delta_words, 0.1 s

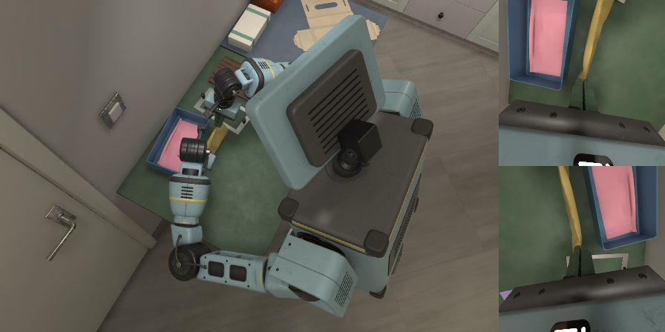R -74 1169 615, -18 97 -15, -92 -11 38, 2. L -134 1167 469, -2 97 24, 92 11 -37, 2. Base. Camera 1302, 3 93 36, 100 -3 0

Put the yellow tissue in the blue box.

R left 10 up 1 near 1 ccw 1 tipleft 1 close 1 L left 8 up 1 near 3 ccw 1 tipleft 1 close 2 B500500500
